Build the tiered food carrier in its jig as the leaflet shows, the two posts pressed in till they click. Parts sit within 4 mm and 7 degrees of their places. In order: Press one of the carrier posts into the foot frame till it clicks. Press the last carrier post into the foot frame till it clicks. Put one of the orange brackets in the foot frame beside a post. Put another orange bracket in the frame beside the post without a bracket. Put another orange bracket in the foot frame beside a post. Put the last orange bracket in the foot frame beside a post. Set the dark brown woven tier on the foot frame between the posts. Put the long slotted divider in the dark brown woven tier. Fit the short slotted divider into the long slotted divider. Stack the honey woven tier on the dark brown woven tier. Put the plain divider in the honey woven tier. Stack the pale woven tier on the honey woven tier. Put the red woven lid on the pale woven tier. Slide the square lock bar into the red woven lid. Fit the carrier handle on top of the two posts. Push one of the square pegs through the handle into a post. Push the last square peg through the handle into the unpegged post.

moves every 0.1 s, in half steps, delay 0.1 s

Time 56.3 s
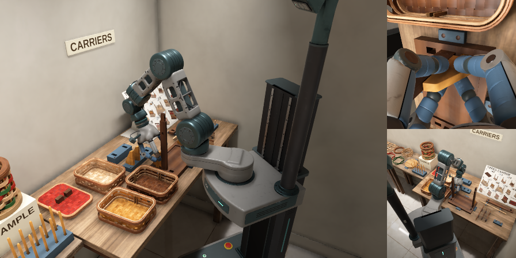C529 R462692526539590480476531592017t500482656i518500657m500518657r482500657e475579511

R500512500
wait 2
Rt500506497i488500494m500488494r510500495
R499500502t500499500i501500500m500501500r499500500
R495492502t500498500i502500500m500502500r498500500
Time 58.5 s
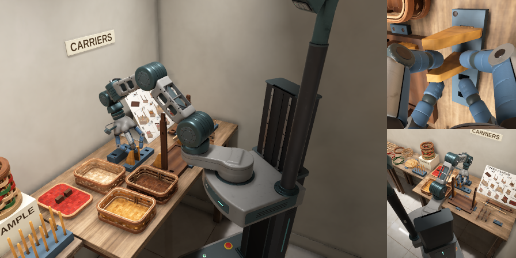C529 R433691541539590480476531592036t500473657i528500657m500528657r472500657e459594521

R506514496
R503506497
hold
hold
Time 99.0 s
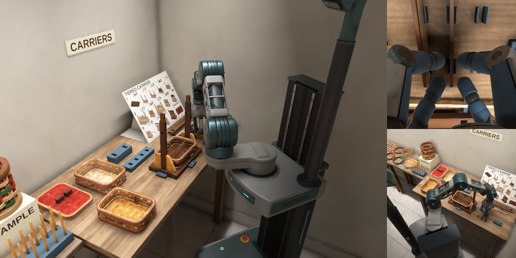C529 R508698601500600500405499469031t500475657i525500658m500525657r476500658e518596540

R499510497
R500504500
hold
R500500500
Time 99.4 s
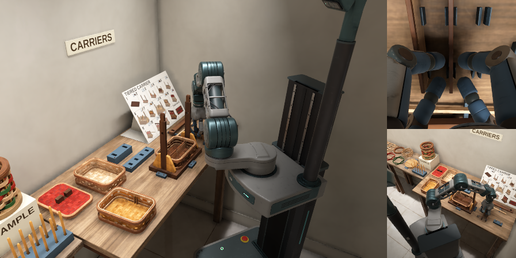C529 R508701601499600500405499470031t500475657i525500658m500525657r476500658e518597541

hold
Rt500504500i494500500m500495500r506500500
R500500500501498498500
Rt500504500i494500500m500495500
Rt500504500i494500499m500495500r506500499
Rt500504500i494500500m500495500r506500500
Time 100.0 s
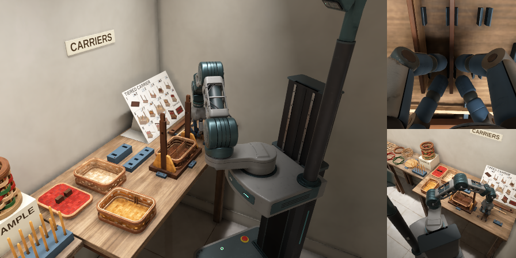C529 R508701601500600500405500469023t500479657i519500658m500520657r481500658e517597541

Rt500504500i495500500m500495500
Rt500504500i495500500m500495500r505500500
Rt500504500i500500499m500495500r500500499
Rt500504500i501500499m500500499
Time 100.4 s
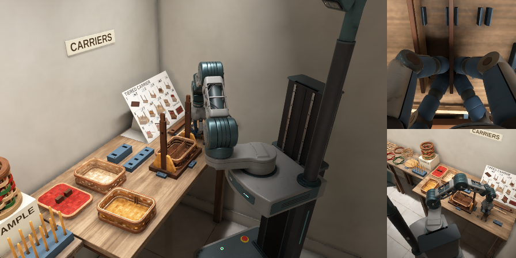C529 R508701601500600500405500469013t500484657i515500658m500516658r485500658e517597541

Rt500502499i492500497m500494497r508500497
Rt500507495i483500492m500486492r516500492
Rt500511493i477500488m500479488r523500488
R500498500t500512493i478500487m500479488r522500487
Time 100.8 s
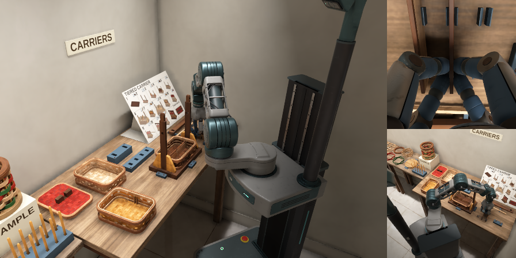C529 R508701601500600500405500469010t500486657i514500658m500514657r486500658e517597541

R500490500
R500478500r521500488
R500468500
R503462497
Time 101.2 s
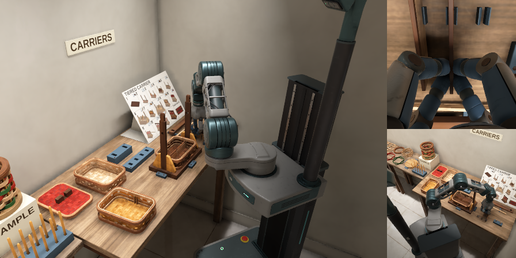C529 R508699601500600500405500469007t500487656i513500657m500513657r487500657e518596540

R514458482
R528460462
R537460440
R542462424
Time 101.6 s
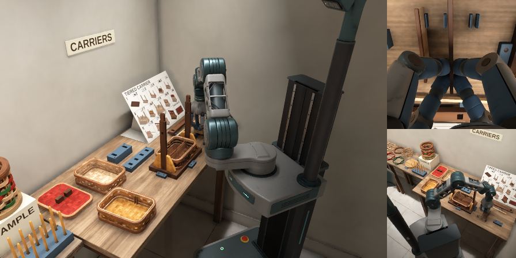C529 R511690597500600501405500469007t500487656i513500657m500513657r487500657e519591534

R539462410
R530464400
R511468394
R494470393
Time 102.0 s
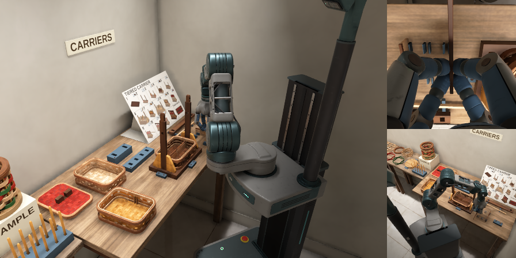C529 R518682579500600501405500469007t500487656i513500657m500513657r487500657e524581516

R473472397499502497500
R455474404
R434476417
R418480432
